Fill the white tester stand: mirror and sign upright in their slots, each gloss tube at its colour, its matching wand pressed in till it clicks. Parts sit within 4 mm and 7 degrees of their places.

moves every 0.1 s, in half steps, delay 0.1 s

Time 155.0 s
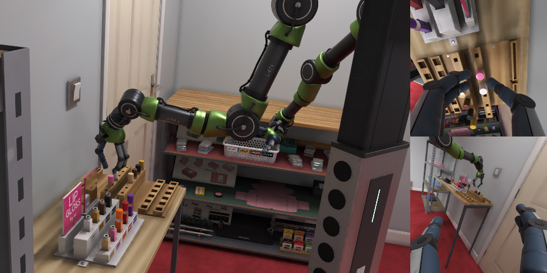C518 R571650713423499436443457570126t500425646i512574647m488574647e626573716 L440649598501600500410501544028t500523646i512478647m488478647e542598588

L499516504
hold
hold
hold
L502512500500502502500
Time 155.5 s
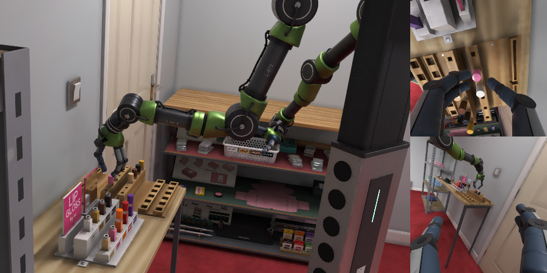C518 R571650712423499436443457570126t500425646i512574647m488574647e626573716 L439652599500600500410500544028t500523646i512478647m488478647e542597589

L502526502t500499500i500501500
L504536501t500496499i500503499m500503499
L504532499t500497500i500503500m500503500
L504522499t500496499i500503499m500504499
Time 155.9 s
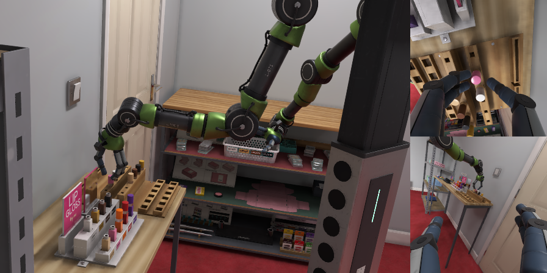C518 R571650712423499436443457570126t500425646i512574647m488574647e626573716 L439656600500600500410500544027t500523646i512479647m488478647e542598589

Lt500499500i500501500m500501500
hold
Lt500497500i500503500m500503500
Lt500496500i500504500m500504500
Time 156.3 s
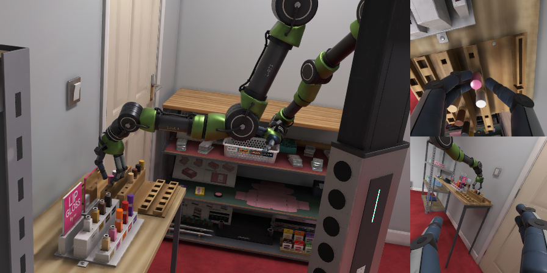C518 R571650712423499436443457570126t500425646i512574647m488574647e626573716 L440659600500600500410499544022t500520645i512481646m488481646e542598589

Li500504500
Lt500496500i500504500m500504500
Lt500496500i500504500m500504500
Lt500496500i500504500m500504500
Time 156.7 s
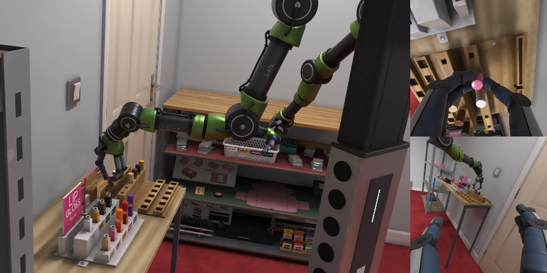C518 R571650712423499436443457570126t500425646i512574647m488574647e626573716 L440659600500600500410499544012t500515645i512485647m488486646e542598589

Lt500501500i500501500m500499500
Lt500492497i500506498m500505498
Lt500484492i500513495m500512495
Lt500481491i500515494m500515494
L502494498t500486494i500512495m500512496
